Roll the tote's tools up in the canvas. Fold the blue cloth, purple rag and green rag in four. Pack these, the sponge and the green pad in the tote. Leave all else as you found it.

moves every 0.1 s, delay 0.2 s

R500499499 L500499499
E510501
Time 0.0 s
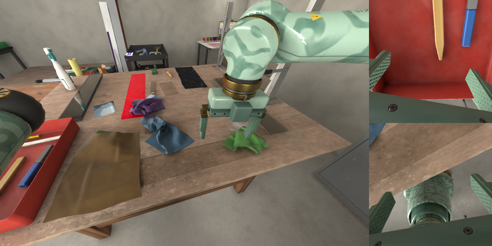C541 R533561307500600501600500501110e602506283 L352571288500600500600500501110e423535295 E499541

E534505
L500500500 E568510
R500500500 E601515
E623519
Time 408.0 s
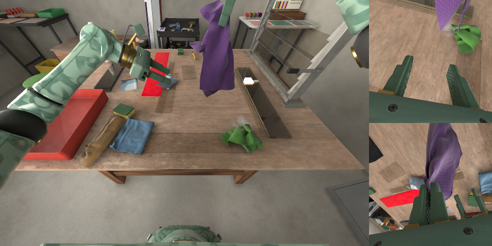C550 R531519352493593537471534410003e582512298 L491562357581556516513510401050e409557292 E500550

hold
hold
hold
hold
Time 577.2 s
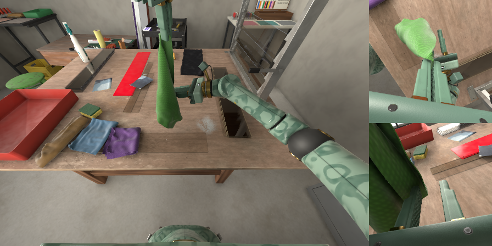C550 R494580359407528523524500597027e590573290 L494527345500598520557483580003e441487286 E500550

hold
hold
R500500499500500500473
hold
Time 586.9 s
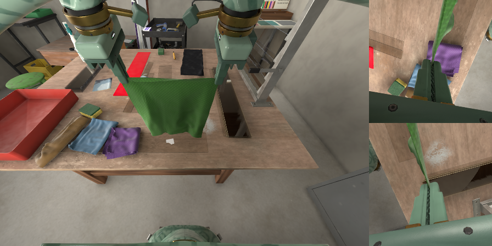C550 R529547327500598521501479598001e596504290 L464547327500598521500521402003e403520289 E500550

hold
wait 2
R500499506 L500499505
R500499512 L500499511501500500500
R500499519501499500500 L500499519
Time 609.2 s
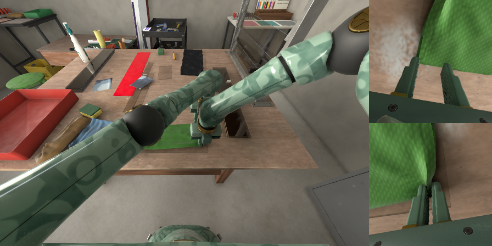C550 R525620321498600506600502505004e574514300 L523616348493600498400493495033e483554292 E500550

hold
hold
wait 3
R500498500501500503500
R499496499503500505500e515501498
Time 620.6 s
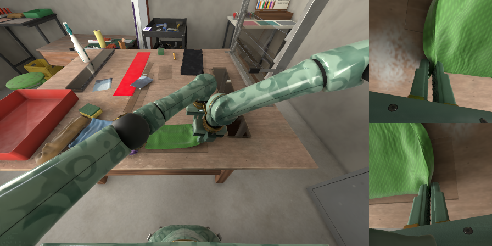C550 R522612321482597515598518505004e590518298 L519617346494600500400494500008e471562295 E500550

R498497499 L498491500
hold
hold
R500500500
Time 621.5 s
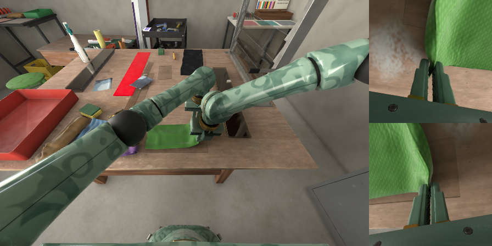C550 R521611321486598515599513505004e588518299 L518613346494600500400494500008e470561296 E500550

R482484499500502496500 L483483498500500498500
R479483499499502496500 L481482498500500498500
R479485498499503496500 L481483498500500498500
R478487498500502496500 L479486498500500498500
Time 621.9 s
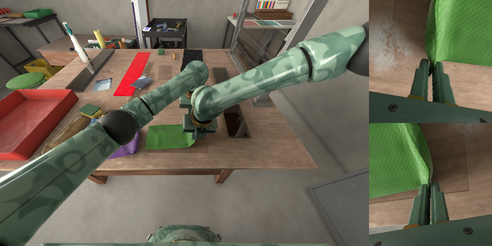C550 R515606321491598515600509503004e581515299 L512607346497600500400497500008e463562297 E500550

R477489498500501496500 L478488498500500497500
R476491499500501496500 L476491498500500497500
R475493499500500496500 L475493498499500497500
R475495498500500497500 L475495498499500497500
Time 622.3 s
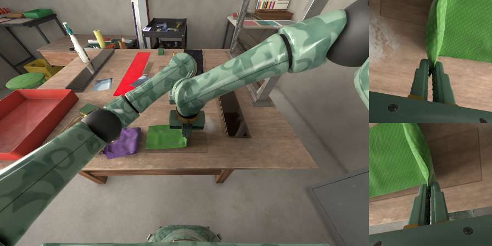C550 R505601320497599514600503500004e570511299 L503601345501600501400501500008e452563299 E500550

R475497498500500497500 L475497499500500496500
R475501498501500497500 L475501499500500496500
R475504498501500496500 L475504498499500496500
R476508498500500496500 L476508498499500497500
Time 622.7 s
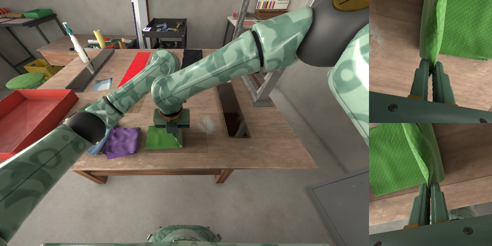C550 R495599320502599514600498500004e558511299 L493600345506600501400506500008e440565298 E500550

R477511499500500497500e473518499 L477512499500500497500
R478514499501500497500e477524500 L478514499500500497500
R479515499501500498500e481528501 L479515499500500497500
R479515499500499497500e481529499 L479515499500500497500
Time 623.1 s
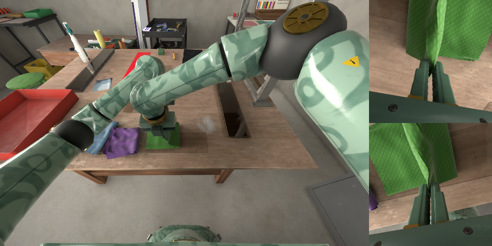C550 R484604319508599514600492499004e543518298 L482605344511599500401511500008e429571294 E500550

R480514499e480529498 L480515499500500498500
R483511498501500498500e483522496 L483512498500500498500
R488508498501500498500e487517496 L488508498
R494504499e492509497 L494504499
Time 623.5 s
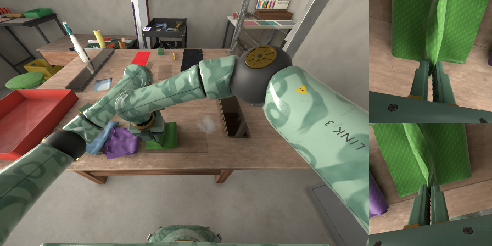C550 R477609319511599513599489500004e537527297 L475610344514599500401514500008e424575290 E500550

hold
hold
hold
R498502499 L499502500
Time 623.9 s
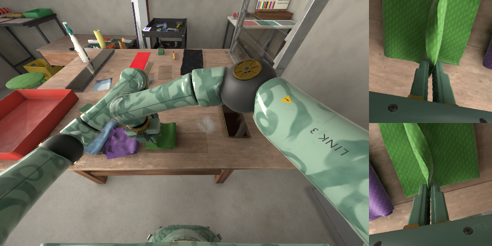C550 R474611319512598514599488500004e534532297 L472612344515599500401515500008e422577288 E500550

R497505499e497510500 L497505500
R495508498500500499500e495513498 L496508499500500499500
R493509498e493515497 L494509499
R492510498e492516496 L494511499
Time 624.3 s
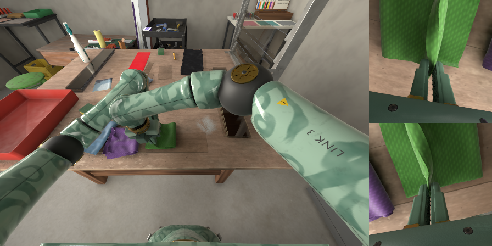C550 R473613318512598514599487500004e533535296 L471614344516599500401516500008e422578287 E500550

R492511498e492516496 L494512499
R494509499500500499500e493515496 L496509500
R496506499e495512497 L497506500
R498503499e498507498
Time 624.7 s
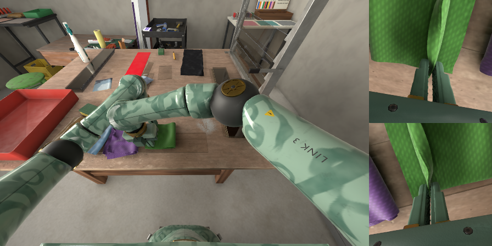C550 R470617318513598514599487500004e530540295 L469618344516599500401516500008e421580286 E500550

hold
L500499499
hold
R500499499500500500510 L500500500500500501503
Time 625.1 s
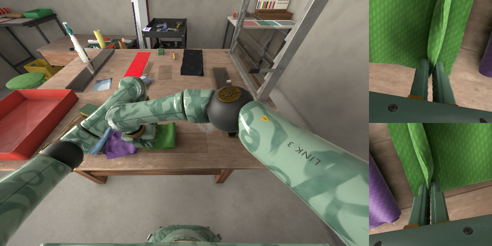C550 R469618318514598514599486500004e529543294 L469619344516599500401516500008e421581285 E500550

R499499499500500503507 L499500500500500503500
R498499500500500506508 L498500500500500505511
R498499500500500507500 L498500500500500507500
R498499500500500507500 L498500500500500507500
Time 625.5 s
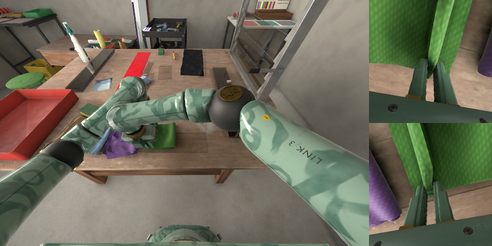C550 R469618318511598514599489500011e530543294 L468619344513599500401513500022e421581286 E500550

R498499499 L499499500500500505500
R499500499
hold
hold
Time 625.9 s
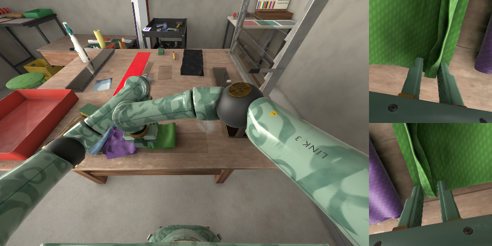C550 R468618318504599514600496500022e534543297 L468619344505600500400505500022e423579287 E500550

hold
hold
hold
L500500499
hold
L500500499
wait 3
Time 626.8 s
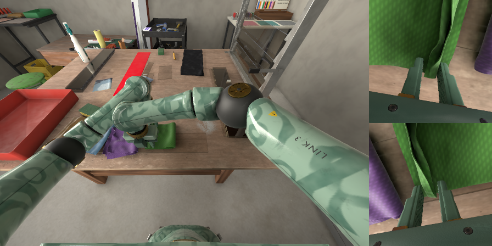C550 R468618318504599514600496500022e534543296 L468620344505600500400505500022e423579287 E500550

R497499500501500501500 L498499499
R494499499501500502500 L494499499500501502500e499502498
R491499499500500503500 L490499499501501503500
R489499499500500503500 L489498500501500503500
R488496500500500503500 L489495500500500503500
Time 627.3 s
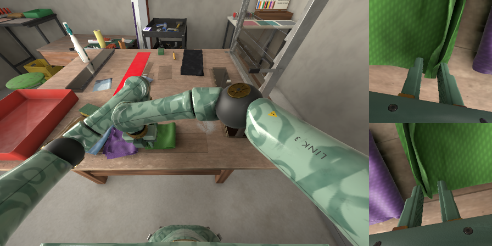C550 R467618318503599515600497500022e534543296 L466620344504600500400504500022e422579287 E500550

R490493499500500503500 L491492500500500503500
R495490500500500503500 L494490499
R498488499 L497488499500500502500
R499487500500500501500 L499487499
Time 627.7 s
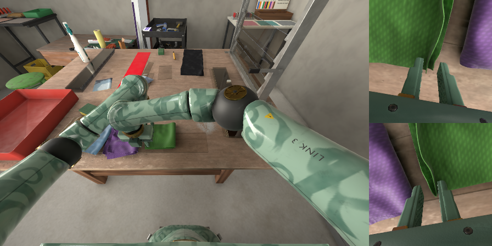C550 R463617318498599514600502500022e532543295 L462618344500600500400500501022e420578287 E500550

R499487500500500501500 L499487500500500502500
R499487499500500502500 L499487500
R499487499 L499486500500500501500
R499489500 L499489499
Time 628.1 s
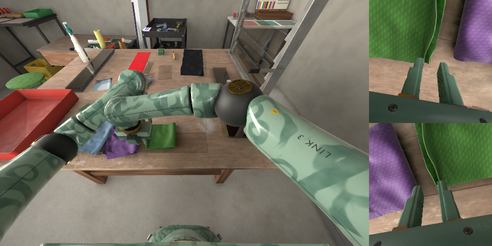C550 R462612318496599514600504500022e533541296 L461613344498600500400498501022e419575288 E500550

R499492500 L499492499
hold
L500498500
hold
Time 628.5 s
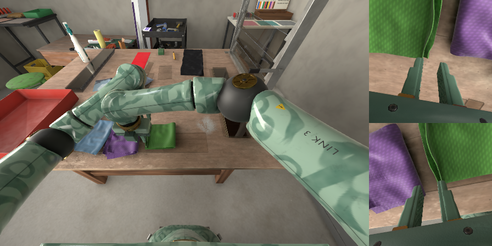C550 R461607318495599514600505500022e534538297 L461609344497600500400497501022e418572290 E500550

hold
R507496499500498500503 L497496499500496500503
R516493499499497500506 L493492498500492500506
R526489500498496500500 L488487497500487499500
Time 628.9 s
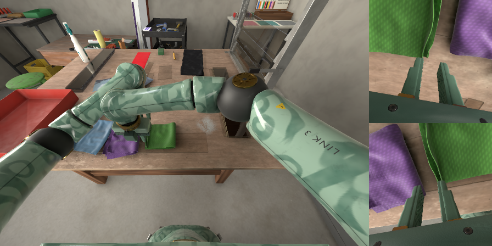C550 R462607318495599514600505500022e534538297 L461608344497600500400497500022e418571290 E500550

R532487499498495500503 L485484495500484498503
R536487500498494500500 L483484493500484498500
R537488501499493500500 L484486491500487499500
R536490502499491502500 L485488489501490499500
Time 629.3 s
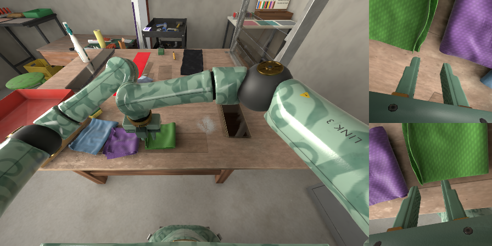C550 R472602318494599512600506507031e544535300 L455603342499600500402499481031e412567289 E500550

R536490503499490503504 L486490487501492499504
R537491504500490503500 L486491486501492500500
R537491505500490503500 L487492485501493500500
R536492504500491503500 L486491485501493500500
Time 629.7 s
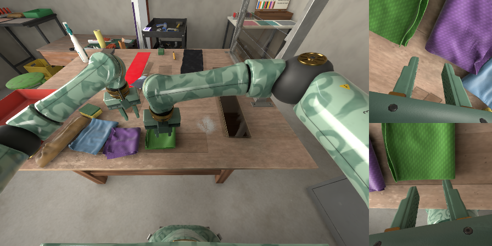C550 R489598319488599510597509521035e567532304 L448598337500600502406500465035e402563285 E500550

R537492504500491503504 L486492484501493500504e483496487
R536492504500490503500 L486492485501493500500
R535492504500490503500 L486492485501493499500
R529493503500492502500 L489493488501494500500
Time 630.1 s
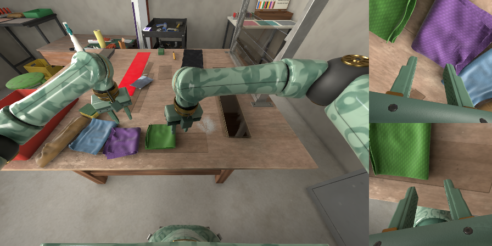C550 R503595321483598509594513533039e580533302 L443595332499600504410501457039e396561281 E500550

R521495502500495501500 L491495491500496500500
R511497501499497501500 L495497495500498500500
R504499500 L498499498
R501500500500500500500
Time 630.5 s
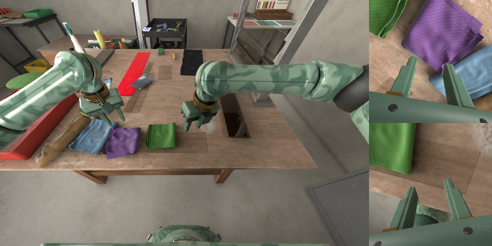C550 R513593322479597507589516542039e594534299 L439593327500600505413502450039e390559277 E500550

R500500499
hold
hold
Le497491501
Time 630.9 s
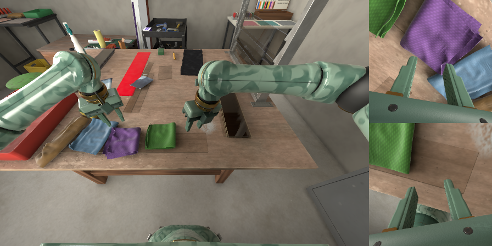C550 R514593322478597507589517542039e595534298 L439593327499600505413502450039e390558276 E500550

Le493481500
L500499500e492475500
Le493474500
Le495474500
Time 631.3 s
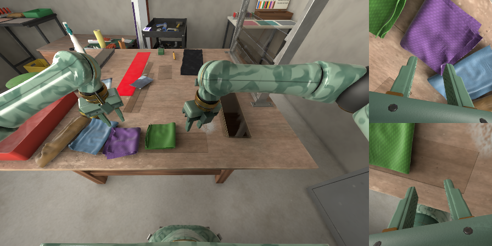C550 R514592322479597507589517542039e595534298 L439593327499600505413502450039e388555276 E500550

L500499499e496475500
Le497475500
Le498479500
R500499500
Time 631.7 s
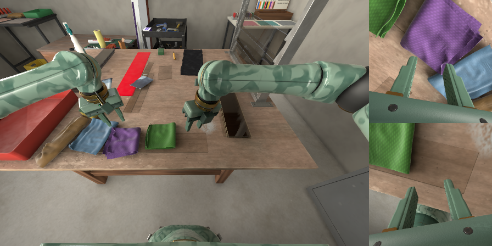C550 R514592322479597507589517542039e595534298 L439593327499600505413502450039e386542276 E500550

hold
hold
R499500500 L500500500
R496503502499503499500 L503503499499503501500
R491507504498507498500 L506507498499507502500
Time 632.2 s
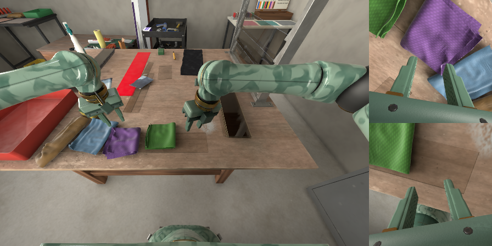C550 R514592322479597507589517542039e595534298 L439593327500600505413502450039e386539276 E500550

R484512506497511497500 L509512498498511502500
R480515508496514496497 L511516498497514503497
R478516509495515496500 L513517498497516503500
R477516510495515496500 L514517497497516503500
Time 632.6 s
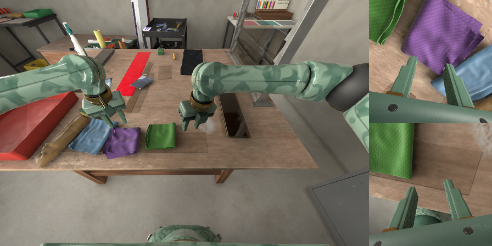C550 R510595324482598506593515534039e589535300 L441595327498600504409500458039e387540278 E500550

R478517509496516496500 L513517497498516503500
R479518508496515496500 L511518498498515503500
R481520506497511497500 L510520498498511502500
R484522504499507499500 L509522498499507502500
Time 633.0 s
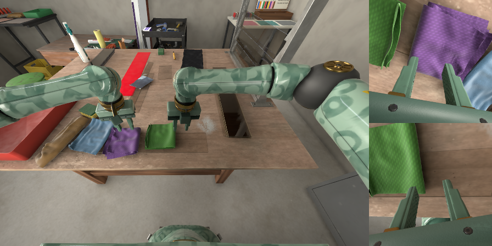C550 R501602328489599502599511511036e574536303 L446603326494600500402494480036e392544282 E500550

R489521502500503500500 L507521498
R494516500 L504516499500501500500
R497508500 L502508500
hold
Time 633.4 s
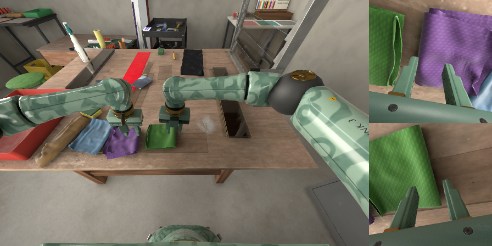C550 R494611330492600499600508500036e564541304 L450612325491600499401491491036e396549285 E500550

R500500500
hold
hold
hold
hold
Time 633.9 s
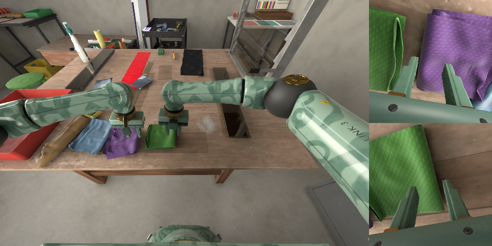C550 R493613330491600500600509500036e563543303 L450614325491600499401491492036e397551285 E500550

L499499500
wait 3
R500501499 L501501499
R500503499 L502504499
R500505499 L503507499
R500507500 L503508499
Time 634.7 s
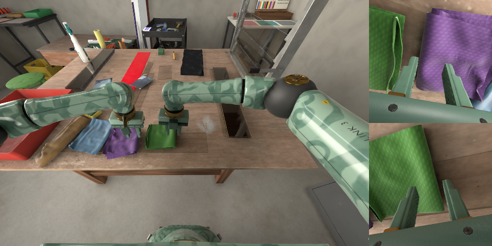C550 R493614330491600500600509500036e563543303 L450614326491600499401491492036e396551285 E500550

R500508499 L502509499
R500508499 L502509499
R500507499 L501507499
R500505500 L501505499
